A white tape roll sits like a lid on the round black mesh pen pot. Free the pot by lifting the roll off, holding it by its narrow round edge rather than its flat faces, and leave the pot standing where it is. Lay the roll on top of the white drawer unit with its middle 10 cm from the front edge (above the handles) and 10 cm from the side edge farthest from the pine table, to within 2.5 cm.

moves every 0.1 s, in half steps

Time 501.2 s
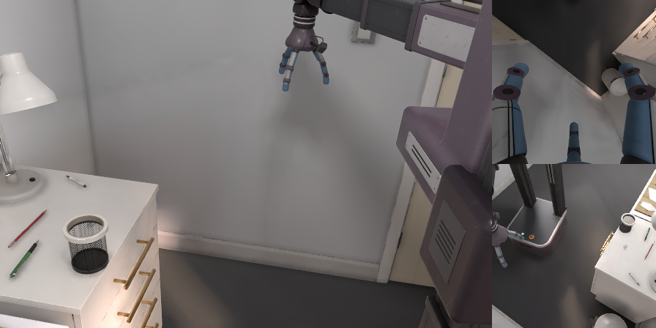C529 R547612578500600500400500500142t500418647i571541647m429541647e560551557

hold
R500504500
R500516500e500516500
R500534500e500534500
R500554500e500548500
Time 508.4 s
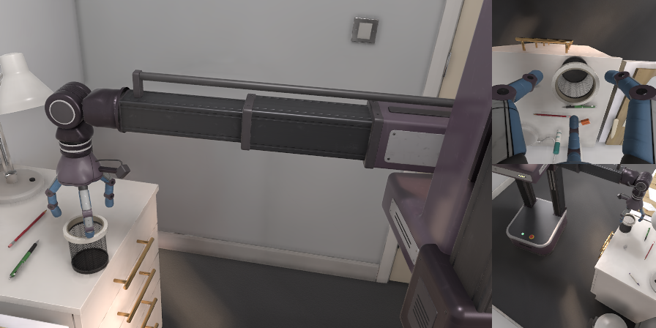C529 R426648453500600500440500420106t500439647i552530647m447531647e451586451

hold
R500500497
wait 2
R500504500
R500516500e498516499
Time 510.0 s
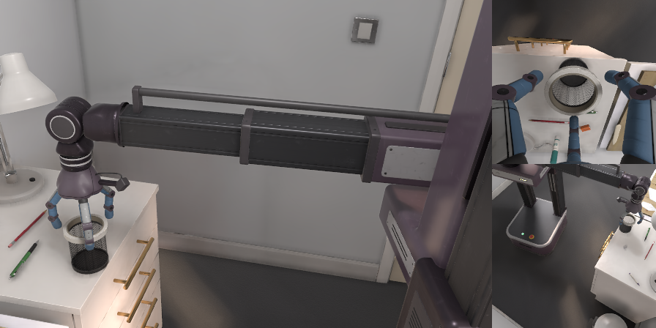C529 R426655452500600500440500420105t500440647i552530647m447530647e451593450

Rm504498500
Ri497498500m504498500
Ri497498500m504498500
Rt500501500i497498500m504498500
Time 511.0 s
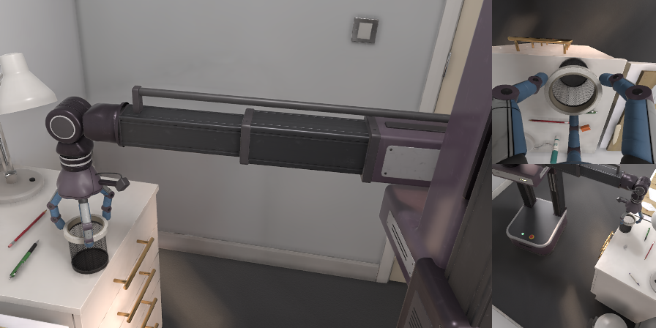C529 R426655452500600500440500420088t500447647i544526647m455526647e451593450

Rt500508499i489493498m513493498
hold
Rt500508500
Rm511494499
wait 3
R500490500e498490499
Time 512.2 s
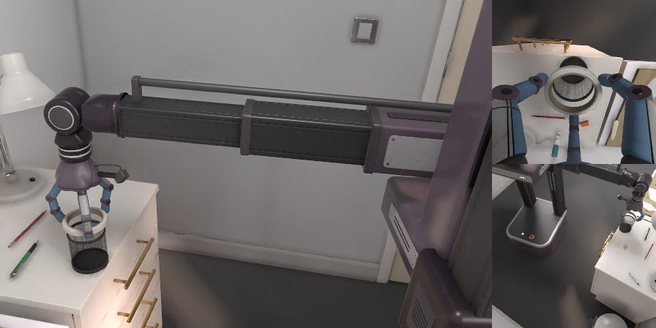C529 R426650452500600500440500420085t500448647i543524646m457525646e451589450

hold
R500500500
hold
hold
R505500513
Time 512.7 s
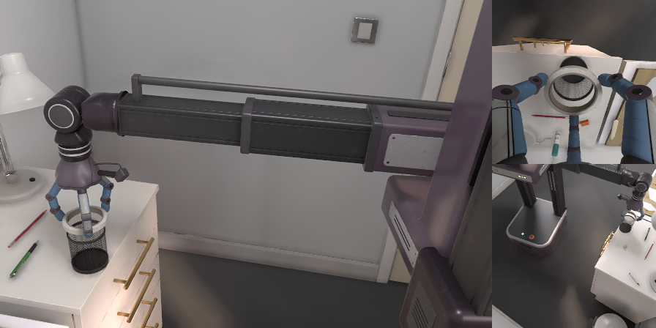C529 R426649452500600500440500420085t500448647i543524646m457525646e451588450

R510500531501504498500
R518500564501508498500
R523500592500514500500
R525500613500516500500
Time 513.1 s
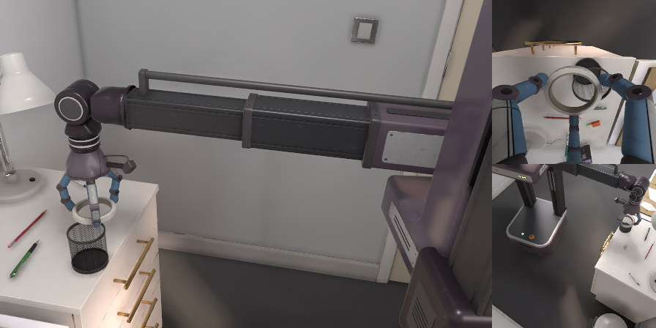C529 R429649464500600500435500424085t500448647i543524646m457525646e453588458

R523500627500518500500
R515500628500518500500
R508500628500516500500m510493499
R498500624500516500500
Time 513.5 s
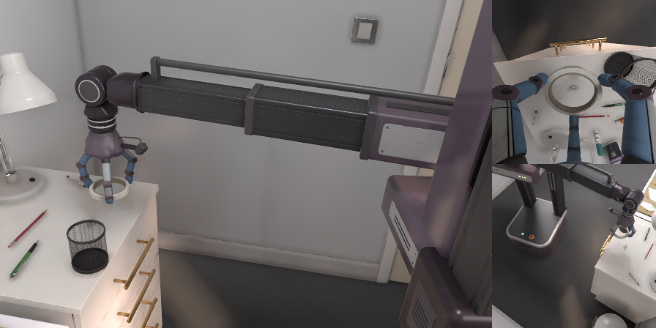C529 R431649486500600499428500431085t500448647i543524646m457525646e456588477

R491500621501514498500
R481500617503514500500
R475500612502512501500
R471500597502512501500
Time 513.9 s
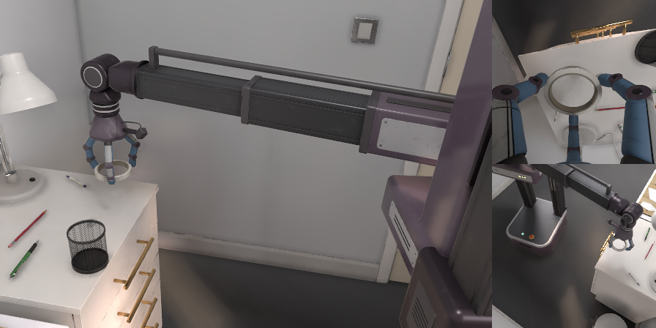C529 R428649506500600500423500437085t500448647i543524646m457524646e452588495

R473500579
R476500554500506500500
R485500536
R491500520500502500500
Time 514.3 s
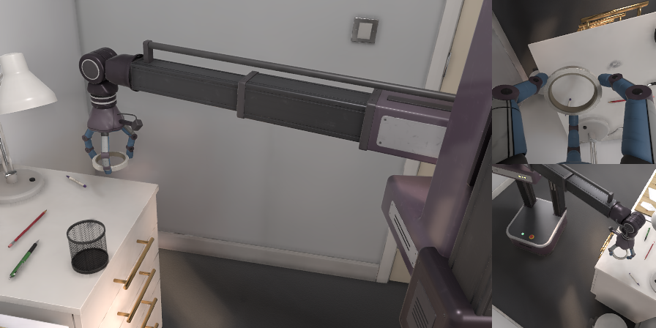C529 R424649516500600500420500440085t500448647i543524646m457524646e448588506

R496500509
hold
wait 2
R500508500e500508500
R500522500e500524500
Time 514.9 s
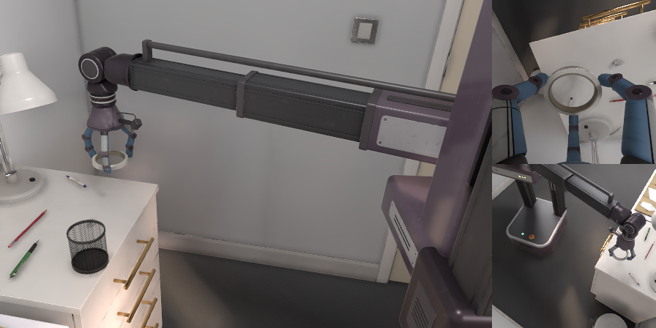C529 R424650516500600500420500440085t500448647i543524646m457524646e447588507

R500542500e500540500
R500558500e500552500
R500568500e500556500
R500570500e500556500
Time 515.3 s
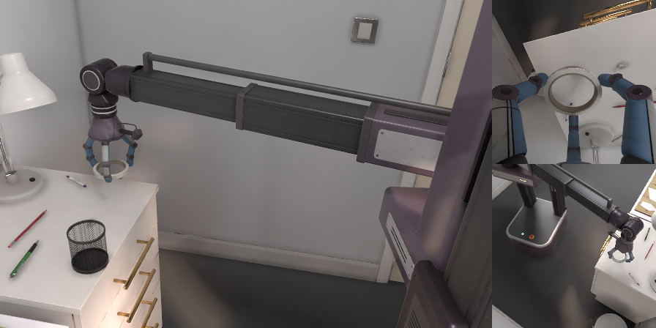C529 R424658516500600500420500440085t500448647i543524646m457524646e447596507

R500568500e500556500
R500568500e500556500
R500568500t500508499i491494499m511495499e500556500
R500562500e500556500
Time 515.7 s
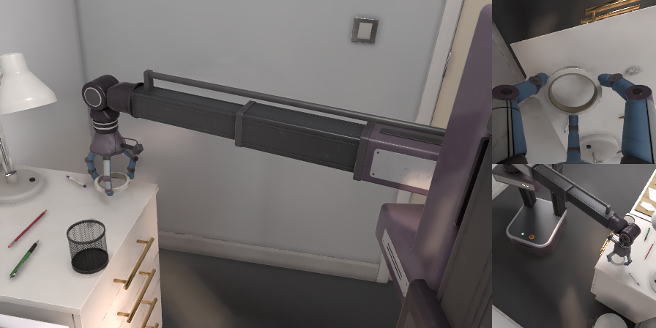C529 R424668516500600500420500440085t500448647i543524646m457524646e447606507

R500550500e500552500
R500532500e500532500
hold
hold
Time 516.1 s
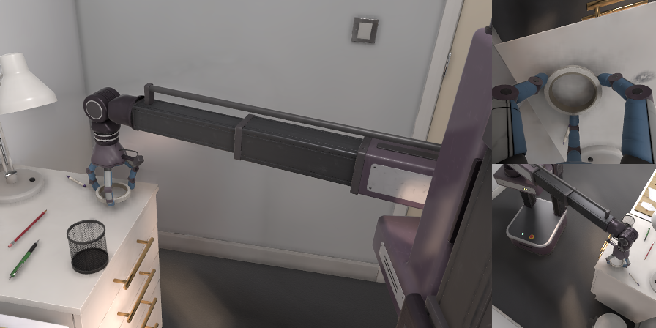C529 R424674516500600500420500440085t500448646i543524646m457525646e447613507

hold
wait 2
R500502500
R500504500i490495499m510493499
R500506500
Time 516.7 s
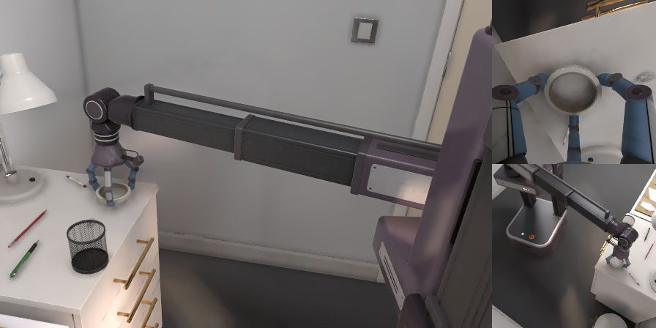C529 R424675516500600500420500440085t500448646i543524646m457525646e447613507

R502508501
R502508501
R502510501
R500510500
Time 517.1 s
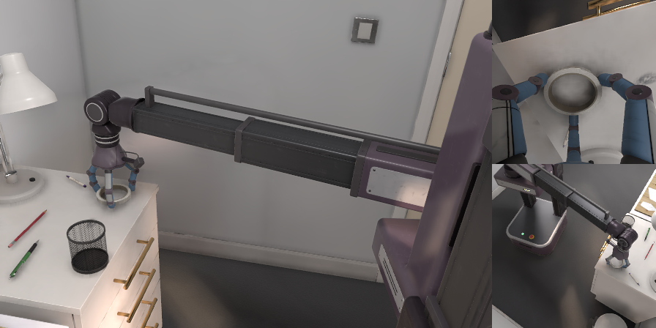C529 R424676516500600500420500440085t500448646i543524646m457524646e447614507

R500512500
R500512500
R500500500e500498500
hold
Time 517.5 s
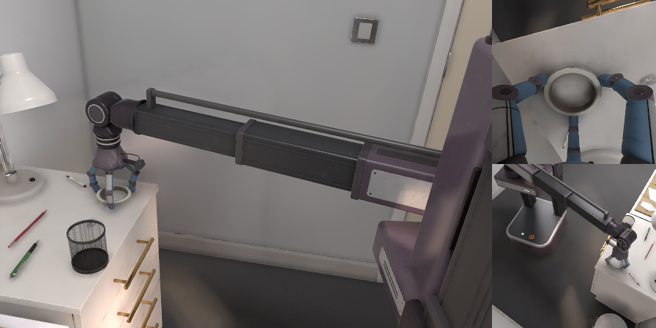C529 R424677516499600500420499440085t500448646i543524646m456524646e447616507

hold
R500498500
hold
Rt500505500i492496500m507496500
Rt500502500i498499500m502499500
Rt500499500i501500500m499500500
Rt500499500i501501500m499501500
